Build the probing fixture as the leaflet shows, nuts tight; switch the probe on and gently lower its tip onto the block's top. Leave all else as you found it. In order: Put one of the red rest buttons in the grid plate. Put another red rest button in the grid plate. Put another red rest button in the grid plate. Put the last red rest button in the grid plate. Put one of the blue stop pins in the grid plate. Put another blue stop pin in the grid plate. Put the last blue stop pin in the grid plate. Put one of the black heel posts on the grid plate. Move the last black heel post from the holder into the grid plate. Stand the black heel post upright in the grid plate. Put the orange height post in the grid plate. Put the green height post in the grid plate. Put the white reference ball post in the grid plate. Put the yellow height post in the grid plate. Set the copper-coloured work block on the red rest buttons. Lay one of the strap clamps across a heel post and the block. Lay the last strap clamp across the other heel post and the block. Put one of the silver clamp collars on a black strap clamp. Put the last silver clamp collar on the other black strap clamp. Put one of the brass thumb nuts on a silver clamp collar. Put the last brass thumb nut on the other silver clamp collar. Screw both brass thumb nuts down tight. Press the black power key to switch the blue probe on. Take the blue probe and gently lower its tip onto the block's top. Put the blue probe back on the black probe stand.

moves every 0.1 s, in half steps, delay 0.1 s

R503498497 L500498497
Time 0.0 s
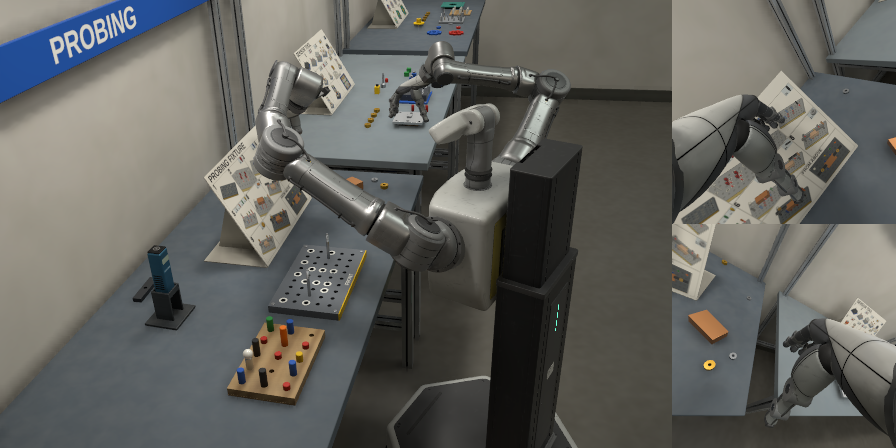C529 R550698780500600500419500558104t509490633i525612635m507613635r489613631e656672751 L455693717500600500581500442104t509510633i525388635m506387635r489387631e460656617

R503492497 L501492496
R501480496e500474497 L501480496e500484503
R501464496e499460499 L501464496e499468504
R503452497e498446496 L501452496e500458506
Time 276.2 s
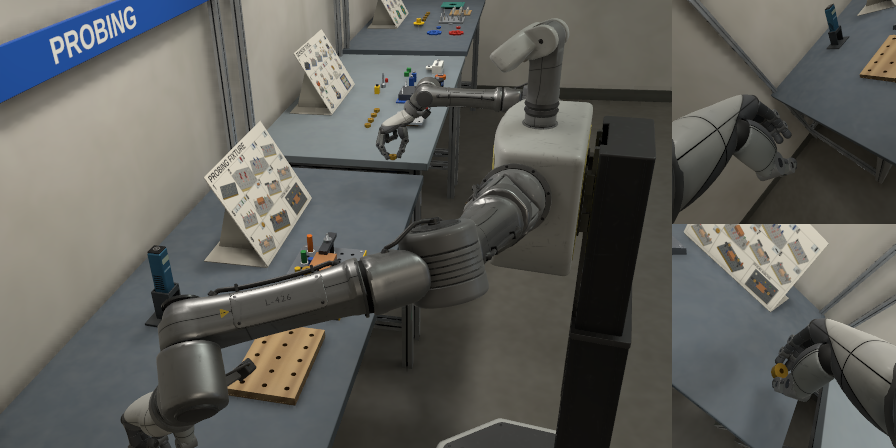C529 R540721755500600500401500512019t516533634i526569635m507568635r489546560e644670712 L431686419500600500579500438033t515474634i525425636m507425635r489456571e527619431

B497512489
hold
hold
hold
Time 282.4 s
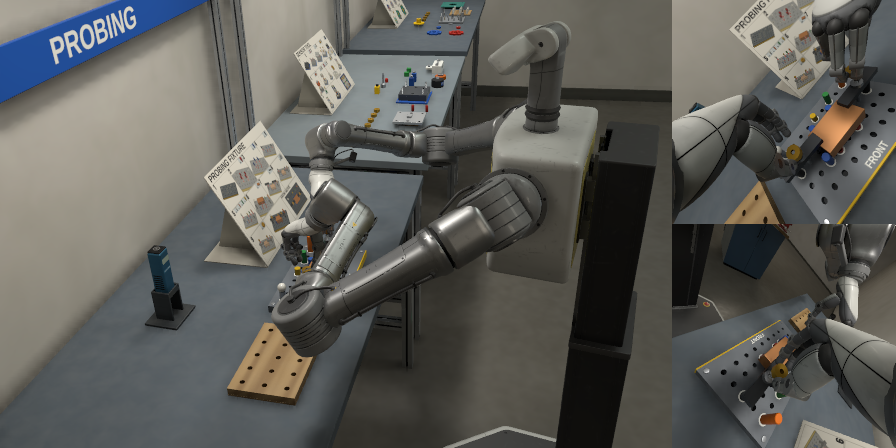C529 R484722644490599495504495400019t516533634i526568635m506568635r489546560e566689693 L472721600500600500581500442038t514476634i525422636m507422635r489456571e480690499

R501512499t501512496
R501516499t500509498i499494499m500497499
R501512499t500503500i500498500m500499500
R501506499t500499500i500501500m500501500
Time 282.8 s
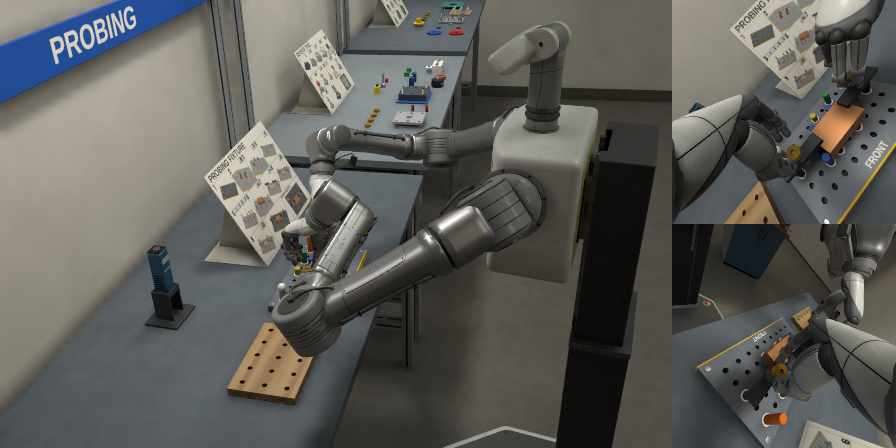C529 R484726644490599495504495400020t516532634i526569636m506568635r489546560e567691692 L472721600500600500581500442038t514476634i525422636m507422635r489456571e480690499

hold
Rt500499500m500501500
Rt500499500i500501500m500501500 L500500497
Rt500497500i500503500m500503500
Rt499496500i500505500m500504500
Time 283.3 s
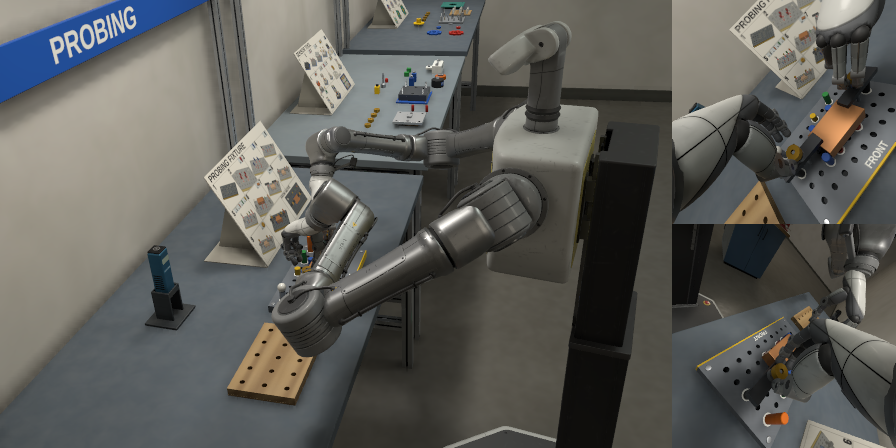C529 R483726644490599495504495400023t515531634i526571635m506570635r489546560e567691692 L471721600500600500581500442038t514476634i525422636m507422635r489456571e480690499

Rm500504500r500500501
Ri500502500m500503500r500498505
Rr500497507
R501498499500498500500r500497507 L503500500
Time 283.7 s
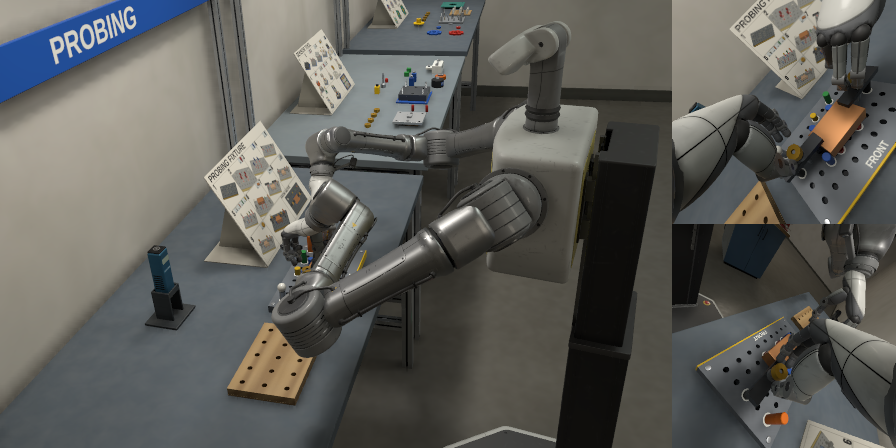C529 R483726644490599495504495400031t515527634i526575635m506574635r489545563e567691692 L471721600500600500581500442038t514476634i525422636m507422635r489456571e480690499

R503500497503486497500r500499506 L504508498
R503500497505472494500r500500504 L506518500
R500500497507466493500 L504522498
R500502497507466493500 L501520499
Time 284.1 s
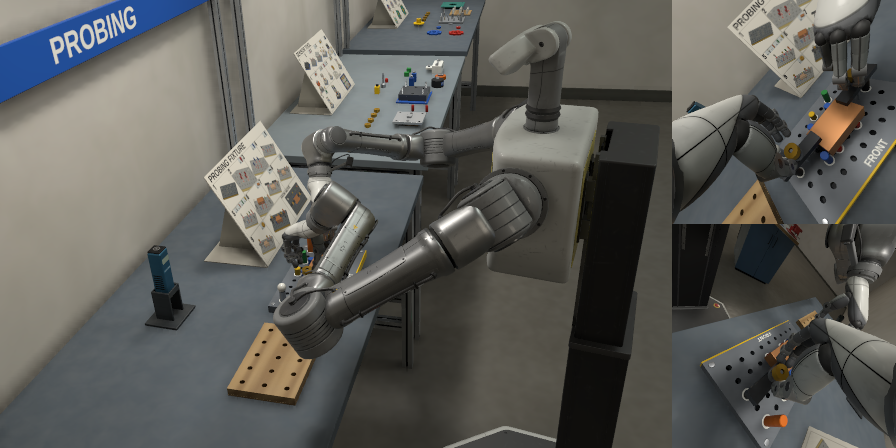C529 R484726644493600496518497402032t515527634i526575635m506575635r489543570e561688690 L472724600500600500581500442038t514476634i525422636m507422635r489456571e481692498

R500502497507468493500r500500501 L501514499e501502499
R503500497507470493500 L503506500
R503498497504482496500
R503498500503494497500
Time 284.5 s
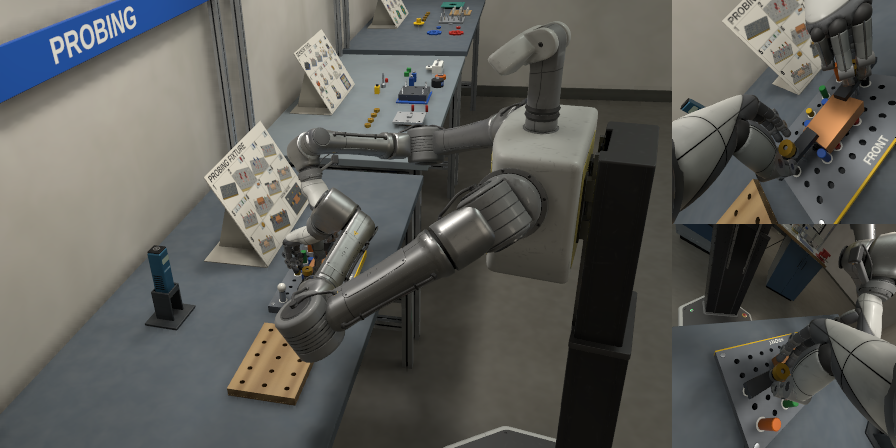C529 R484727643499600499540500409032t515527634i526575635m506575635r489543571e554685686 L472727600500600500581500442038t514476634i525422636m507422635r489456571e481692498

hold
R501498499500500500500t500501500i500499500m501499500 Lt500499500i500503500m500502500
Rt501504500i500495500m501495500 Lt501495500i500507500m500505500
Rm500495500 Lt501492501m500505500
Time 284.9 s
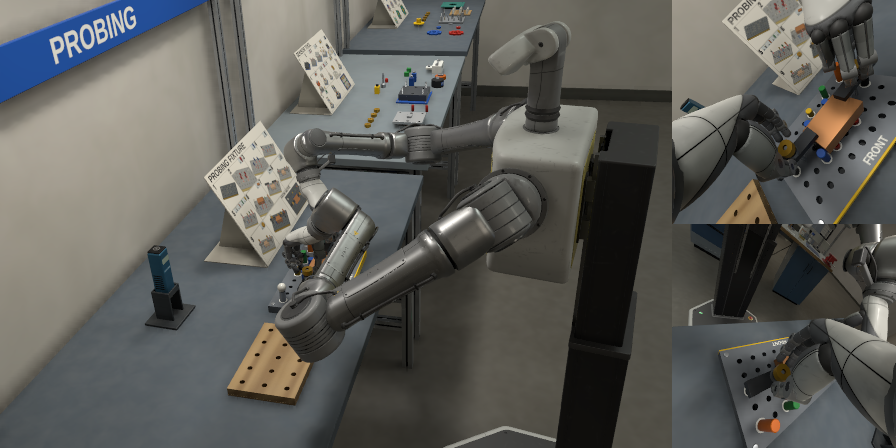C529 R484727644500600500542500409031t515527634i526574635m507574635r489543571e553685686 L472727600500600500581500442036t514476634i525424636m507423635r489456571e481692498

Rt501504500i500495500m500495500 Lt501496500i500507499m500505500
Rt500501500i499500500m499500500 Lt501496500m500505500
Rt500505499i499499499m500499499r500500499 Lt500499500i500501500m500501500
Rt501510498i499497499m500497499r500500497 Lt500494499i500502500m500501499r500500499
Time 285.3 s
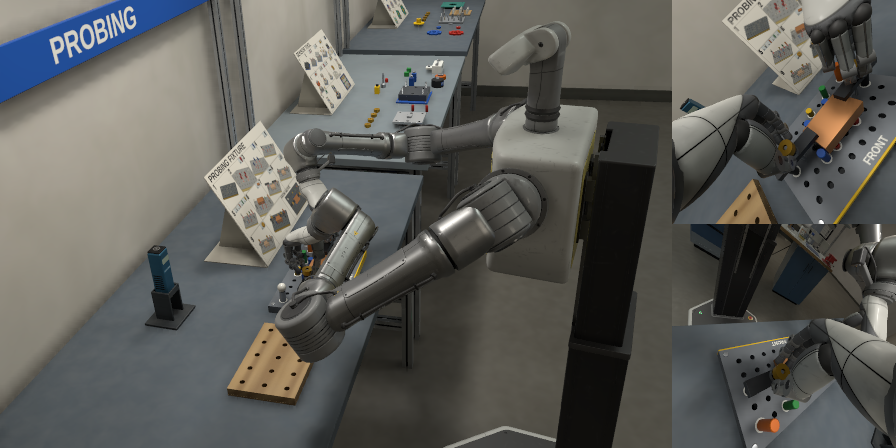C529 R484727644500600500542500409024t515530634i525570635m507570635r489543571e553685686 L472727600500600500581500442024t515471634i525431635m507430635r489456571e481692498

Rt501513497i500495499m500495498 Lt501489497i500504499m500502498r500500497
Rt501512496r500500497 Lt501485496i499507498m500505498
Rt501514496i500494498m500494498r500500497 Lt501486496r500500497
Rt501514496r500500497 L501498499t501486496i499507498m500504499r500500497
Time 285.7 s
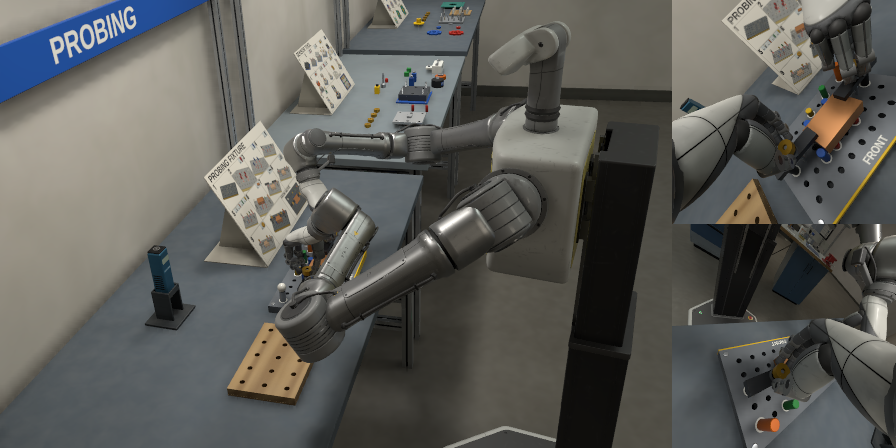C529 R484727644500600500541500409020t515532634i526568635m507568634r489543568e553685686 L472727600500600500581500442021t515469634i525432635m507431634r489456568e481692498

Rt501513497i499494499r500500497 Lt501486496r500500497
Rt501514497i499495499r500501497 Lt501486496r500500497
Rt501514497r500501497 Lt501486496r500499497
R503498500500508500500t501514496r500501497 L500498500500506500500t501486496r500499497
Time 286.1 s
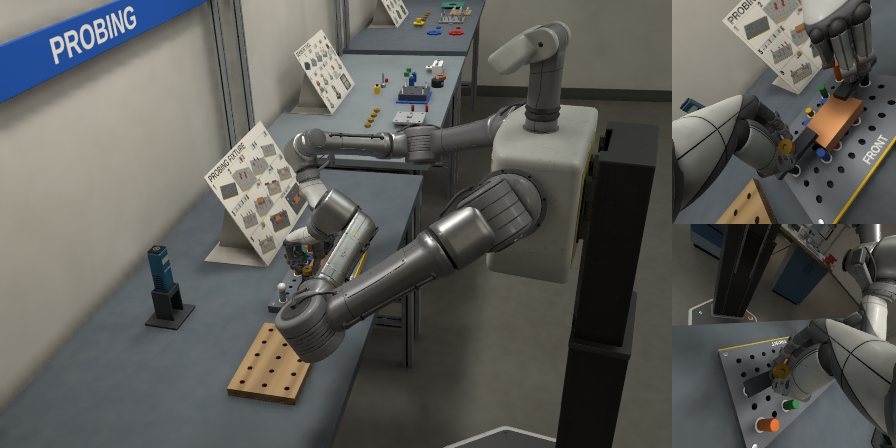C529 R484727644500600500542500409020t515531634i526567635m507567634r489544564e553685686 L472727600500600500581500442020t516468634i526432635m507432634r489456565e481692498

R503500500500546500500t501514496 L500498500500546500500t501486496r500499497
R504500498500588500500t501514496r500501498 L501498499500588500500t501486496
R504498498500606500500t501514496 L503498500500606500500t501486496r500499498
R503500500499608501500t501514496r500502499 L501498499501608499500t501486496
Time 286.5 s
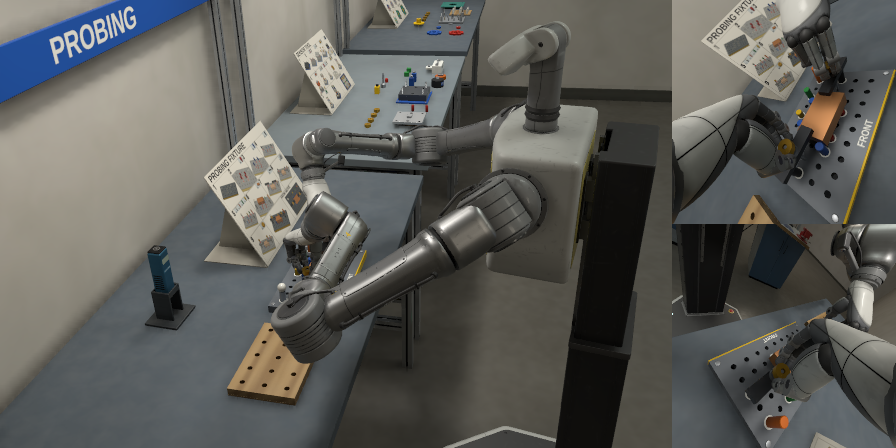C529 R484727644501600501498501400020t515532634i526567635m507567634r489545561e565690692 L472727600500600499548499412020t516468634i526432635m507432634r489455561e478682489

R503500500500604503500 L501498499501604499500t501487496r500498499
R504498498500598503500 L501498499501598499500t501487497e467400521
R504500498499596501500 L499498499500594497500t501487497
R504500498499598501500e534566469 L499498499500596497500t501487497
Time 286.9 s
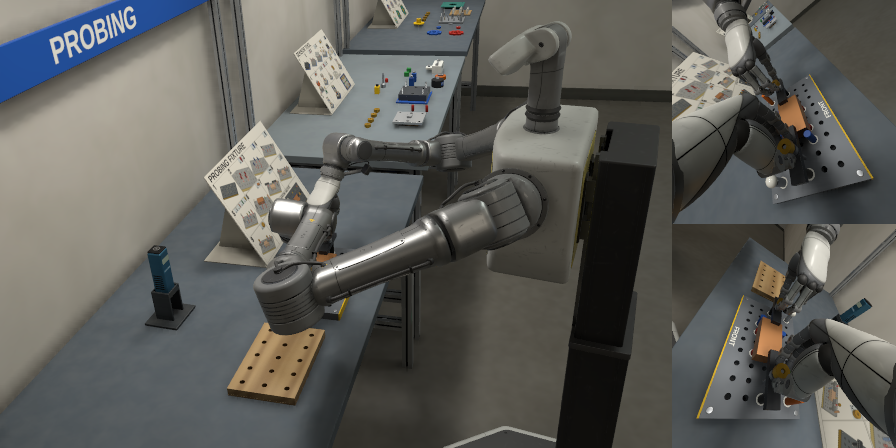C529 R484727644501600501429501429019t516532634i526568635m507568635r489547560e579699694 L472727600498600499474499403020t516467634i526432635m507431634r489453560e472662492

R503500497500602503500 L500498500500602497500t500488497
R503500497501606501500t501512497i499493498 L503498500500606497500t500488497m499505499
R503500497501608501500t501506499i499497499m500497499 L503498500500610497500t500494498i499504499m500503499
R503500497503610500500t500499500i499500500m500499500 L503498500499612499500t500501500i500501500m500501500
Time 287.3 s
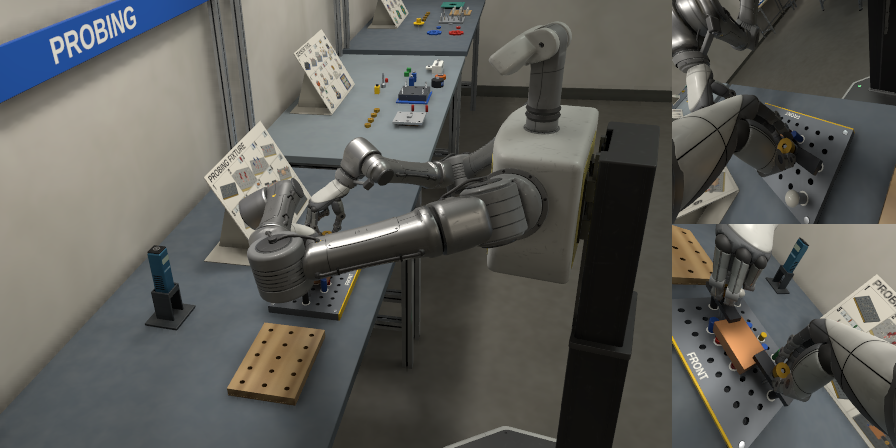C529 R484727644501600499400501500019t516533634i526568635m507568635r489547560e579714681 L472727600499600500414500449020t516467634i526431635m506431635r489453560e470663510

R503498497503586500500i500501500m500501500 L503498500499586499500i500499500m501499500
R503498497503542500500i500501500m500501500 L503498500497542500500i500499500e502494551
R501498496503486500500t500500499m500501500 L503498500497486500500t500501500i500499500m500499500
R501498499503432500500t500499500i500501500m500501500 L504498498499432501500i500499500m500499500
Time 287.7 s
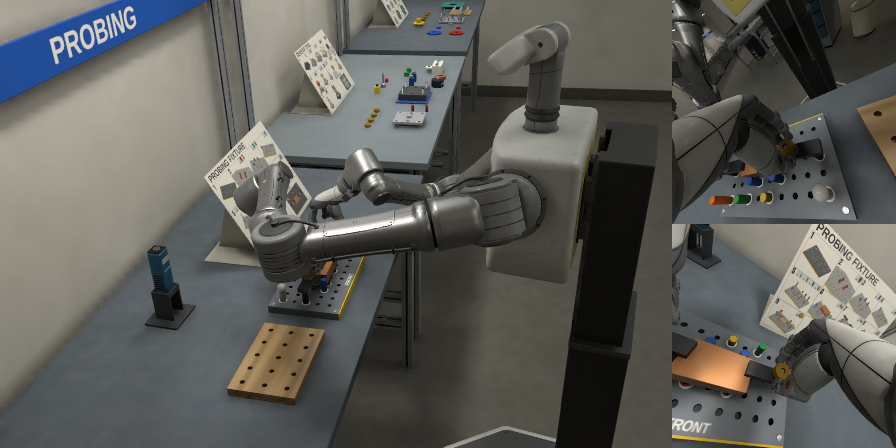C529 R484727644500600499411500545023t515531634i526570635m507570635r489547560e575718674 L472727600500600501400500494023t515469634i526430636m507430635r489453560e470663519

R501498499503400500500t499496500i500504500m500504500 L503498497499402501500t499504500i500496500m500496500e500500408
R503496500500392500500 L503496497500392500500m500497500
R501496501499394501500t500498500 L501498499503392500500i500496500r500501502
R501496501496400502500t500499500r500498505 L501500499503398500500m500499500r500502505
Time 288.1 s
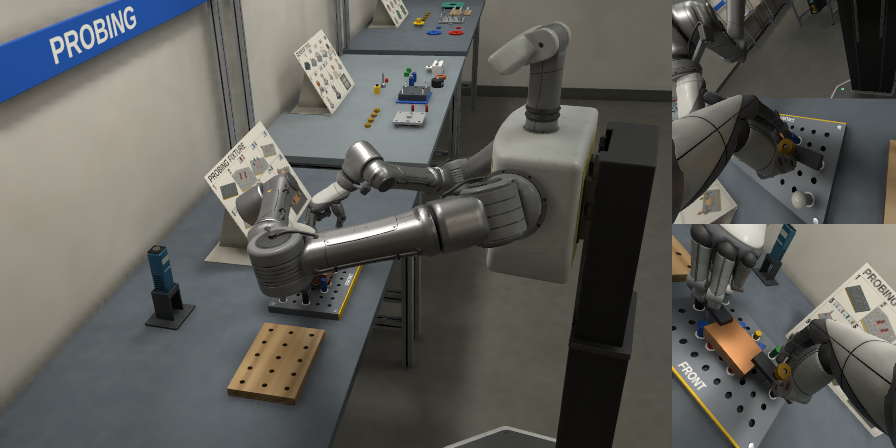C529 R484728643501600502403501475030t515527634i526573635m507574635r489547560e581705690 L472727600499600498429498430030t515473634i526426636m507427635r489453560e470662499

R501496501496402502500i500501500m500501500r500497507e479436538 L503498497503402500500t500501500m500499500r500501505
R501496501497404500500r500497507 L507498498504404501500m500498501r500501506e527568443
R500496500497402500500t500501500i500499500m500499500r500499507 L507498498504402501500t500498500i500502500m500501501r500502507e538616461
R500494500499396499500t501504500i500496500m500495500 L501498499504396501500t501495500i500506500m500504500
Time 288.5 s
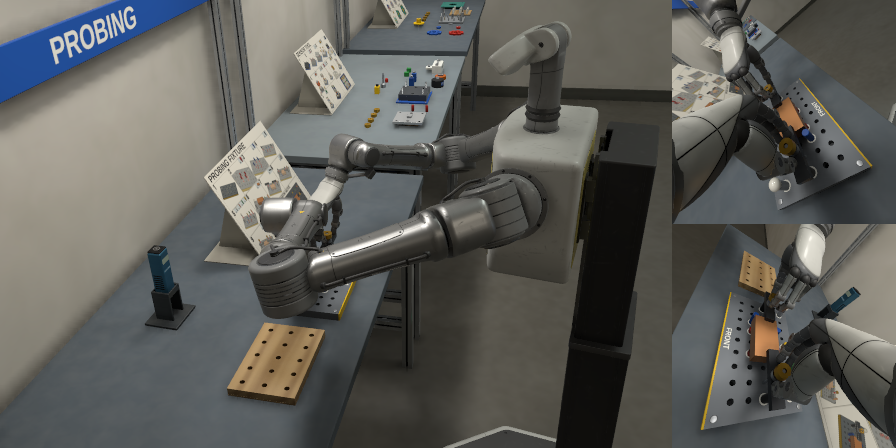C529 R484728644500600501446501416031t515527634i526575635m507575635r489543567e574693696 L472727600500600498495498400032t515473634i526425636m507425635r489455567e475673488

R500494500499392499500 L501498501503392503500m500505500
R501496499499392499500i500496500m500495500 L504500501502392504500t501496500i500505500m500505500
R501496499499398499500t500503500i500496500 L504498501502398504500i500502500m500501500
R501494499499434499500t500502500i500499500m500499500 L504498501500434503500t500493498i499503499m499502499r500500498
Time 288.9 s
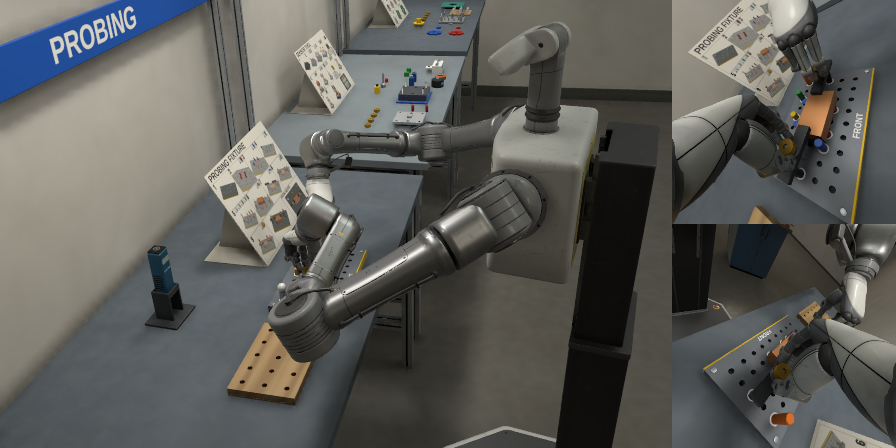C529 R484728644499600500523500403023t515530634i526570635m507569635r489544571e556684689 L472727600501600500569499427023t515469634i526431636m507431635r489457571e481692495

Rt500507498i499498499m500497498r500500497 Lt501488497i499505498m499504498r500500497
Rt501512497i499496499m499495498 L503496500499496501500t501486496i499506498m500505498r500500497
R503498497501508499500t501512497i499496499r500500497 L503496500499506501500t501486496i499507498m500505498r500500497
R501498499501546499500t501513497i499495499m500494498r500500497 L501498501500546500500t501486496m500505498r500500497
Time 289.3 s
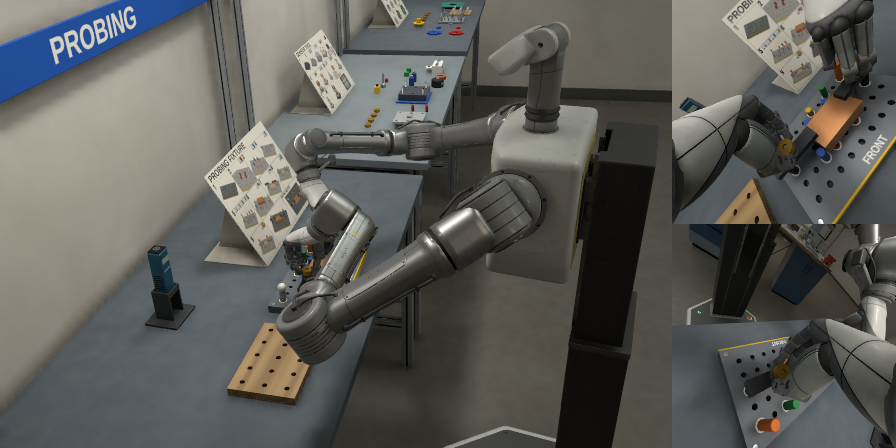C529 R484727644500600499540500409020t515531634i525568635m507568635r489544569e554683688 L472727600500600500581500441020t516468634i526432635m507432635r489457568e482693498

R501498499501586501500t501514496m500494498r500500497 L501498501500588500500t501487496r500500497
R504498498500606503500t501514497i499495499r500500497 L501496499501606501500t501486497r500500497
R503498500499608501500t501513496r500501497 L501496499501608499500t501486497r500499497
R503498500499606501500t501513496r500501497e576544518 L501498499501606499500t501487497r500499497
